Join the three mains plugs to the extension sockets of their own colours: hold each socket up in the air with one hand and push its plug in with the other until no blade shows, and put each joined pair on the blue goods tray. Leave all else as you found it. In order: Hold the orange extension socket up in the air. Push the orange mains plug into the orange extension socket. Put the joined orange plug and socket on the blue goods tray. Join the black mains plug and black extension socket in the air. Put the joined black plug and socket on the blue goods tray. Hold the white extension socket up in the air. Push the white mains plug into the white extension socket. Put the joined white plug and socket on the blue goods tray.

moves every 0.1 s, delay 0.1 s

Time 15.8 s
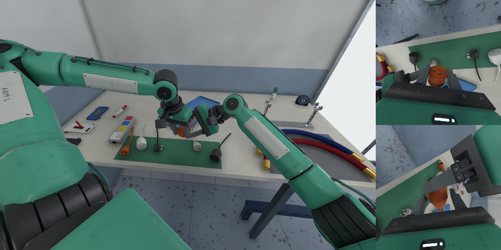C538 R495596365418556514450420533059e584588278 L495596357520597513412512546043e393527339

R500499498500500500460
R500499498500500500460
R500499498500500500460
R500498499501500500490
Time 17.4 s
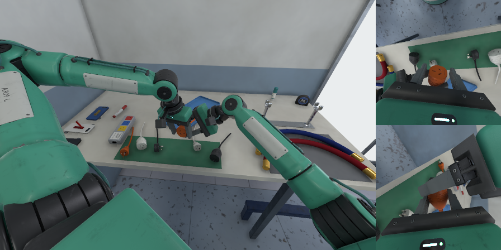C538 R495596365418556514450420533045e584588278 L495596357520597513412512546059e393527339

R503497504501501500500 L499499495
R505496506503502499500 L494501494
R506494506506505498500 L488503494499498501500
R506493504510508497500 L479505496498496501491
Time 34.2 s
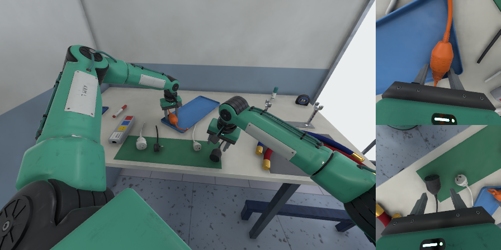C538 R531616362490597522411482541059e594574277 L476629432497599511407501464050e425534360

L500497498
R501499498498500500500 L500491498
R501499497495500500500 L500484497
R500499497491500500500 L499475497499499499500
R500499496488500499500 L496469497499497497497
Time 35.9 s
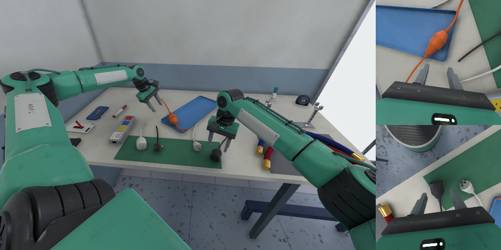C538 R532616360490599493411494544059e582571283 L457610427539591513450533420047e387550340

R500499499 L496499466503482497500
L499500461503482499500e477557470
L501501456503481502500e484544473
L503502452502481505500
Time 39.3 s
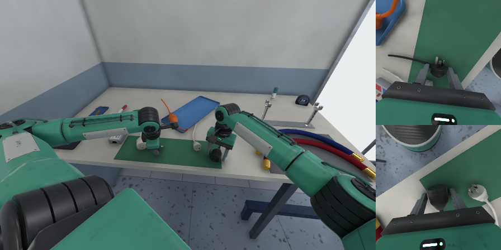C538 R532630360490599492411495545059e581578282 L463629371496596529511529405047e377576328

R500499499500500500460 L500499499500500499460
R500499498500500500460 L500499498500500500460
R500499498500500500490
R501499499500500500490
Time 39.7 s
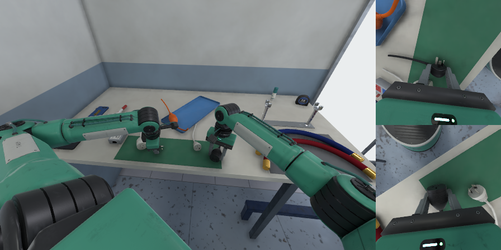C538 R532631360490599492411495545044e581578282 L464629371497596529511529405037e377576328

R501499499500500500490
hold
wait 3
R500492498 L500494499
R500484498 L500488499
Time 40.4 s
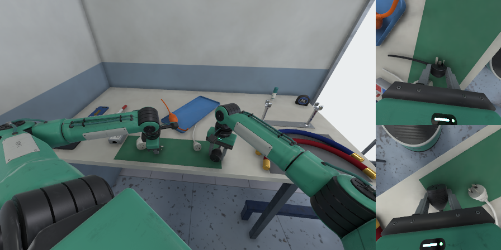C538 R532630360490599492411495545043e581577282 L464629371497596529511529405037e377576328

R500472498 L500477499
R501463497499502500500 L502469499501501500500
R502463493497506502500e502481503 L508467501502503498500
R502469490494510504500 L516470503502506497500
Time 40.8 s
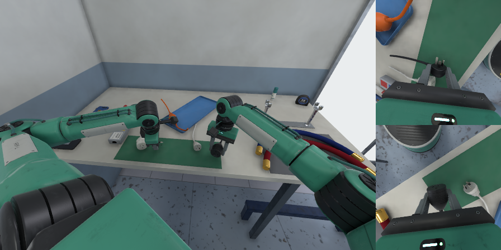C538 R532618359490599491412495547043e583571282 L464619371498595530510530405037e377575329

R504474488492513505500 L525475505503509495500
R504478486491515505500e507490499 L531480506504511494500
R504479484490515505500e510488497 L534483507505513493500
R504479484490515505500e510490497 L535484507505514493500
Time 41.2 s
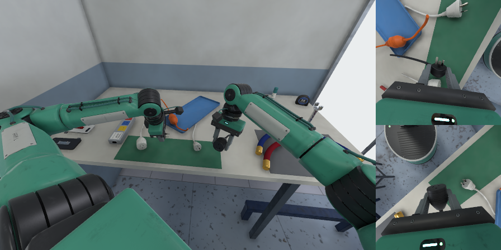C538 R533608354480597483424496564043e587566281 L475609373509594534499534406037e381562335

R504479485490516506500e512489496 L535486506506515494500
R505479486490516506500e513490495 L534488506506515495500
R504479486491516505500e513496494 L533488506507515495500
R504480486491516505500e513500494 L532489507507515496500
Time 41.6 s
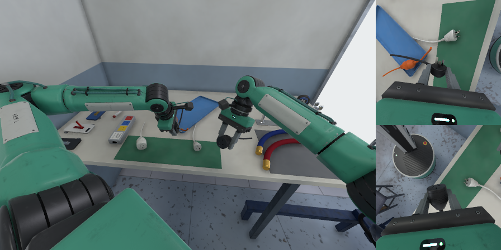C538 R535599349468591475441501581043e594563279 L490604377524589538482543411037e387546340

R504482487490516506500 L531490506508515497500
R504484489490516506500 L531490506508515497500
R504489492490516505500 L530490506509514497500
R504491494491516505500 L529490506509514497500
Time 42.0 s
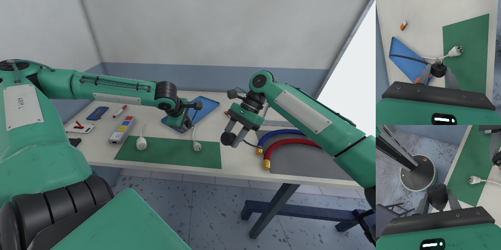C538 R537592344454584472461510592043e599565276 L503600380536584541466553422037e394535344

R505492495491516506500 L528491505509514498500
R505492495491516506500 L527491505510513498500
R505493495491516506500 L527491504510513498500
R504493495491515505500 L526491504510513498500
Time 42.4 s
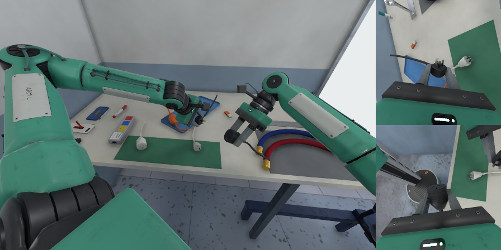C538 R539590342441576473483520596043e605569272 L515597383547576545454564439037e402529347

R505493497490516505500 L526490504511513498500
R505496499490516506500 L525490504511512497500
R506500501491516506500e511508491 L524490504511512497500
R506502503491516505500 L524490504511512497500
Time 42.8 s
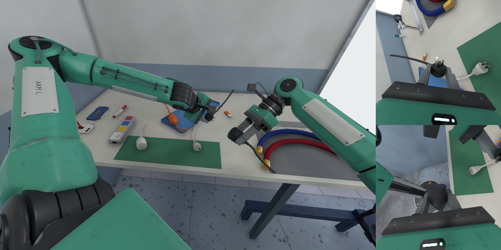C538 R541588342429567478503534594043e610573268 L526593385557568546446574459037e408526350

R507504505491516505500 L524490504512512498500
R506505506491516506500 L523490503512512498500
R507505507491516505500 L523489503511511497500
R507506507491516505500 L522489503511511496500
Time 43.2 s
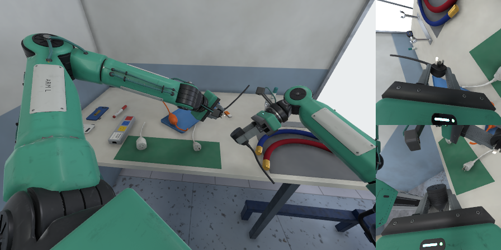C538 R543590345420559488522547585043e614578264 L536589388567558546443580482037e413526352

R508509510491516505500 L522489503512511496500
R508512514491516506500 L521488503512511496500
R508513517491516505500 L521488502512511496500
R510512519491516505500 L521488502512511496500
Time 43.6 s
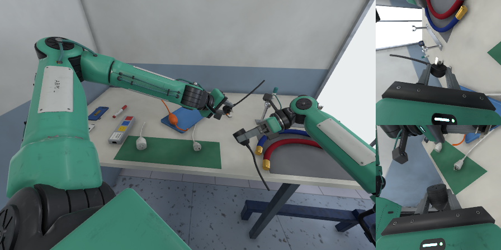C538 R547595351414552499536561571043e615583262 L545585390577546543447585505037e416529355

R512510523491516505500 L520489500511510496500
R513506527491515505500 L519491498510509496500
R512495528492511503500 L515495492508507497500
R512484526495508502500 L511499488506505498500
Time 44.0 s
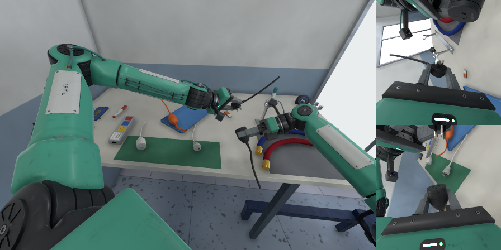C538 R552599362412546512545573552043e611583264 L554582390585535538453585525037e419534358

R509480519497504501500 L507501487
R506483510499502500500 L504501489501501499500
R502489504 L502500493
hold
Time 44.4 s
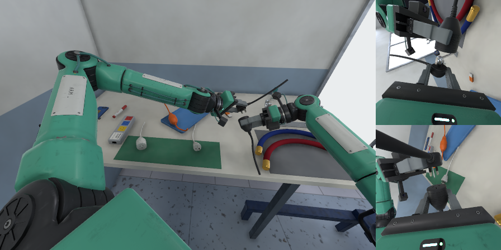C538 R555592369412546515547575547043e608578268 L557582386587533537456584530037e420537359

hold
hold
hold
L497500496500499499500
L495500493500498497500
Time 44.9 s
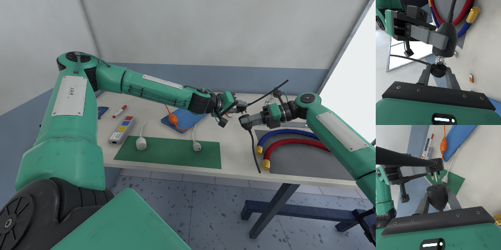C538 R555592369412546515547575547043e607578269 L556583385587532537456585530037e419538359

L497500493
L500500494
L501500496
hold
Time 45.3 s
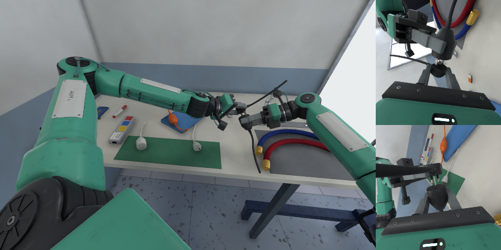C538 R555592369412546515547575547043e608578269 L555583384587530538457586529037e418541359

hold
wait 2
L501499497
L502499495500501501500
L502500494
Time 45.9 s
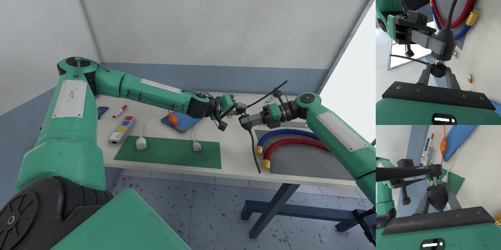C538 R555592369412546515547575547043e608578268 L556584383587531538457585529037e419540359

L501500494
L501501494
L501500494
hold
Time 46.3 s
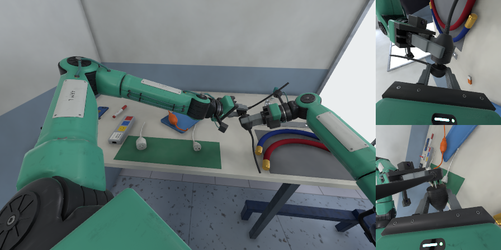C538 R555592369412546515547575547043e608578268 L556584381587531538457585529037e419541360

hold
hold
L502501493
L503503488e506500502
Re498496503 L503504485e507500503
